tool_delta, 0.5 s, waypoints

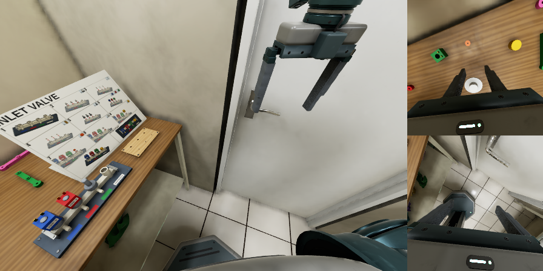R 204 197 300, 0 100 0, 100 0 6, 128. L -821 433 25, 1 100 0, 52 -1 85, 58. Base. Camera 513, 0 72 70, 100 0 0

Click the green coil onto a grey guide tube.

R500500500500500500500 L555391496501502455500 B500500500
